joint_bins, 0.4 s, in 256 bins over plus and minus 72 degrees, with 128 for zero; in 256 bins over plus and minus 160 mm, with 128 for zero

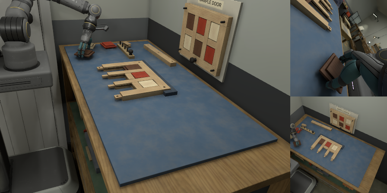R joints -78 56 -74 106 26 89 111, 353 71 37, -14 7 -99, -57 -82 2, 68, tips 13 0 105, 18 80 106, 3 81 105. Torso joints 525. Base. Camera 146 -1148 482, 37 79 -49, 92 -39 6

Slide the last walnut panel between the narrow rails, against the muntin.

134 121 118 136 114 113 104 168 128 128 128 128 128 128 128 128 128 128 128 128 128
